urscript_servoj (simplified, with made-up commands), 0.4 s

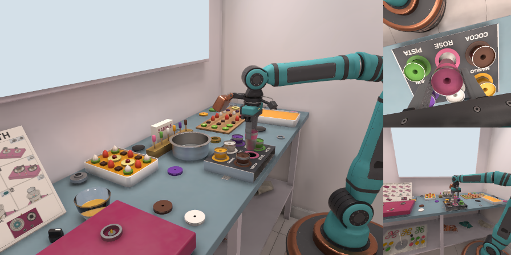R joints -46 -14 109 0 85 31, 374 328 137, 0 0 -100, -26 97 0, 52. Base. Camera -202 1181 524, 69 -64 -33, -68 -73 -2
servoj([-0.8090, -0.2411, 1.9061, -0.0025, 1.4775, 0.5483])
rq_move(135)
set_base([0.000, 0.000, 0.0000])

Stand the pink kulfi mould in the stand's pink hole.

servoj([-0.8149, -0.2409, 1.9262, 0.0005, 1.4562, 0.5546])
rq_move(158)
